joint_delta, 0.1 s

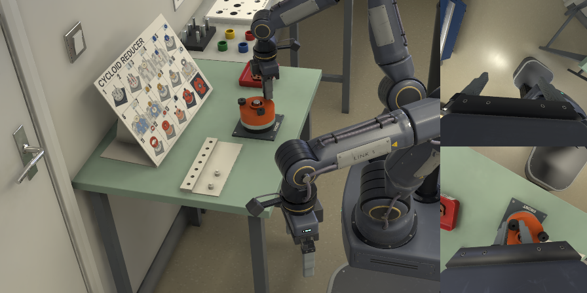R joints -20 21 -20 99 -15 62 158, 448 -231 100, 0 0 -100, -50 86 0, 23. L joints 7 -21 -27 105 -26 84 -4, 202 461 200, 0 0 -100, 47 -88 0, 110. Torso joints 406. Base. Camera -10 1367 1186, 29 -74 -61, -95 -30 -9

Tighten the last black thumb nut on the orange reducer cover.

R501500501500500500496515 B500500500
